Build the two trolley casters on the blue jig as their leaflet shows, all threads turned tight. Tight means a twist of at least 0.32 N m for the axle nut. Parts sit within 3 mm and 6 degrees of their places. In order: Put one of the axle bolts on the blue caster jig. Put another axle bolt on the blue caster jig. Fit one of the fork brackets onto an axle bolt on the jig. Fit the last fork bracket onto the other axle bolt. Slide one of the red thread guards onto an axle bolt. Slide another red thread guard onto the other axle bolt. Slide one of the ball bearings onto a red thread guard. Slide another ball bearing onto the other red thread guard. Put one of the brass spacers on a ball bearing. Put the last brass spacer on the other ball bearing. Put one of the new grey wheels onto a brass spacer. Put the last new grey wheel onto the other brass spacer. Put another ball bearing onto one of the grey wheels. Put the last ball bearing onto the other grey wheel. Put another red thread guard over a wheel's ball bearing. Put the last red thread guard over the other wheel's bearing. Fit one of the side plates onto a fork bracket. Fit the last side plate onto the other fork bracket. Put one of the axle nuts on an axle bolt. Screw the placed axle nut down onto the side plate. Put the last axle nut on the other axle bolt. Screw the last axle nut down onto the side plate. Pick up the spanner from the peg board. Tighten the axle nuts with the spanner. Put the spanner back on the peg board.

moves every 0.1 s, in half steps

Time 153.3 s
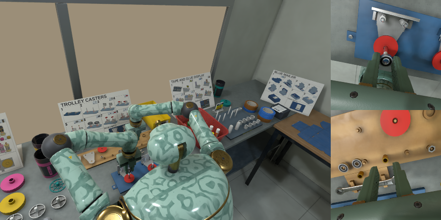C535 R479716465500600500583500555024e550647461 L478713408500600499583501556021e423633368

L502510496
L501510498
L501510498
L501510498
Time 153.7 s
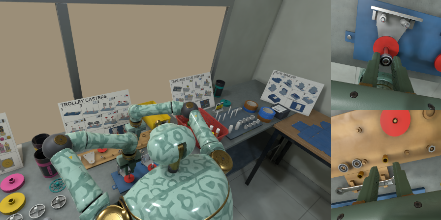C535 R479716465500600500583500555024e550647461 L478715407500600499583501556021e423635369

L500510500
L500510500
L500510500
L500508500
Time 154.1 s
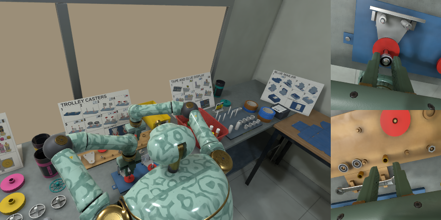C535 R479716465500600500583500555024e550647461 L478718407500600499583501556021e422636370

L500506500
L499502497
L500502496
L504502495
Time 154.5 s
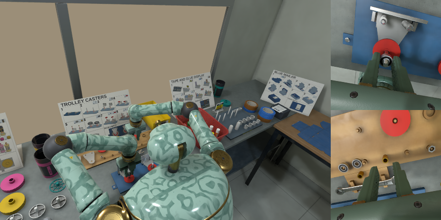C535 R479716465500600500583500555024e550647461 L478719407500600499583500556021e422637370

L505500498
L504500502
L501502503
L500504500
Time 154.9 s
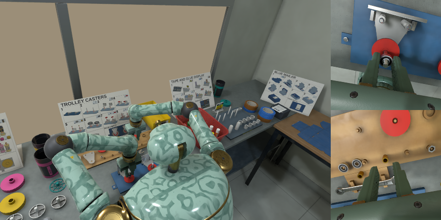C535 R479716465500600500583500555024e550647461 L478720407500600499583501556021e423637370

L499506497
L499508497
L500510500
L500510500
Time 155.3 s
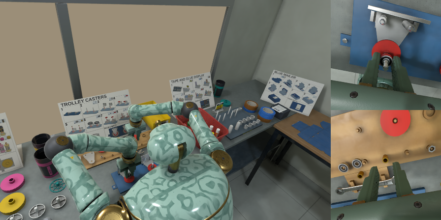C535 R479716465500600500583500555024e550647461 L478722407500600499583501556021e422639371

L501510498
L501510498
L501510498
L501510498
